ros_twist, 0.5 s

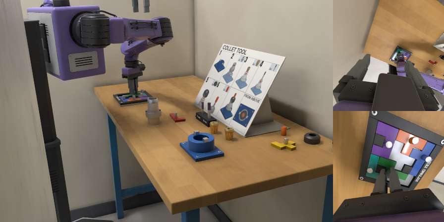R 396 118 895, 0 0 -100, -97 -24 0, 12. L 541 240 1272, 0 0 -100, 0 -100 0, 94. Base. Camera -405 -1316 1333, 54 78 -32, 81 -58 -4

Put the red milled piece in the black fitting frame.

right_twist: {linear: {x: 0.001, y: 0.000, z: 0.009}, angular: {x: 0.00, y: 0.00, z: 0.00}}
right_gripper: {position: 0.027}
left_twist: {linear: {x: 0.000, y: 0.000, z: 0.000}, angular: {x: 0.00, y: 0.00, z: 0.00}}
left_gripper: {position: 0.094}
cmd_vel: {linear: {x: 0.000, y: 0.000}, angular: {z: 0.000}}
